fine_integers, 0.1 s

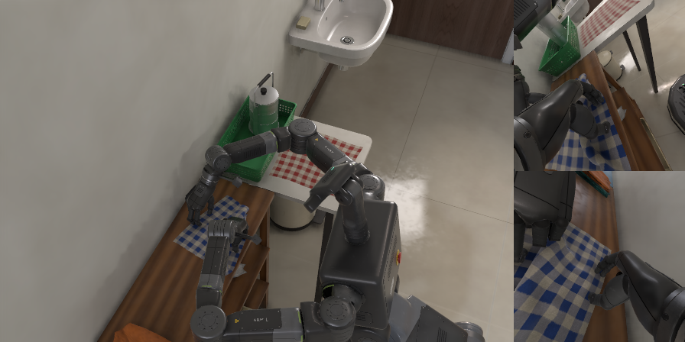R 593 -122 17, 0 0 -100, 39 92 0, 42, tips 15 18 125, 24 75 125, 7 75 125, -9 40 66, -21 39 59. L 444 -59 17, 0 0 -100, -2 100 0, 42, tips 15 -18 124, 23 -75 125, 6 -76 125, -10 -40 66, -21 -39 59. Base. Camera 34 998 1656, 21 -63 -75, -95 -31 -1
59280,-12220,1684,-6213,-30777,62,4186,1513,1812,12455,2401,7488,12538,663,7507,12503,-947,4026,6606,-2095,3900,5941,44356,-5851,1683,344,-31391,-52,4214,1512,-1822,12389,2333,-7521,12506,602,-7551,12540,-1001,-4029,6593,-2125,-3857,5933,0,0,0

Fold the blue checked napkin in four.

59236,-12218,1160,-6218,-30787,67,4196,1523,1802,12456,2398,7494,12536,660,7513,12500,-950,4039,6543,-2074,3892,5940,44312,-5852,1168,354,-31392,-33,4235,1521,-1807,12390,2331,-7526,12503,600,-7529,12505,-1006,-4021,6598,-2095,-3860,5936,11,7,0
